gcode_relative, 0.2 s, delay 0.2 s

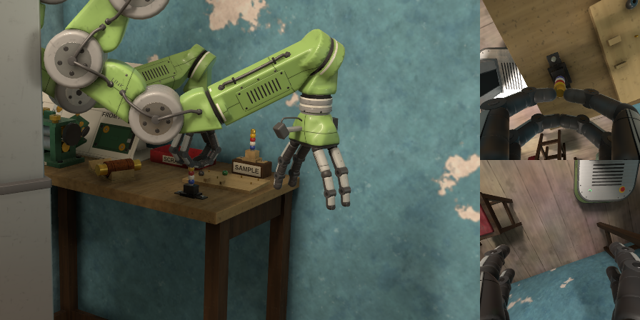R 347 -370 981, 0 0 -100, 0 100 0, 126, tips 18 -74 147, 18 74 147, -18 74 147, -18 -74 147. L 435 144 899, 0 0 -100, 100 -3 0, 8, tips 18 11 131, 18 -12 131, -18 -5 131, -18 6 131. Base. Camera -628 -1428 1395, 59 77 -24, 80 -60 3

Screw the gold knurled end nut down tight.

T2 G91 G1 X-5.2 Y5.6 Z0.9 A-0.1 B0.1 C-24.9 S0.0
T2 M100 (index) 0.0 0.2 -1.6
T2 M100 (middle) 0.0 1.1 -1.1
